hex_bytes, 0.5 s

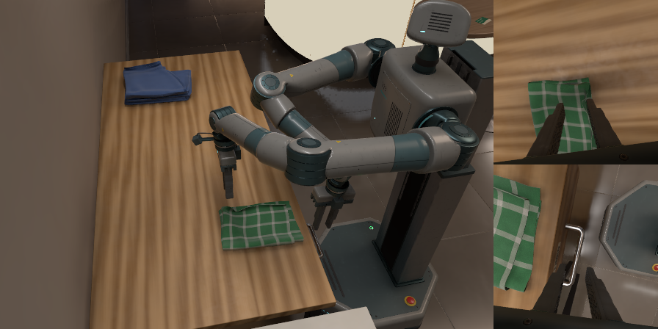R 259 1166 950, -13 99 -3, 96 13 26, 35. L -55 1050 997, 4 99 -17, -17 17 97, 39. Base. Camera 1972, 0 68 73, 100 0 0

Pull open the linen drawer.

7F581D86580E82185CB99800800800800800800B04800800800
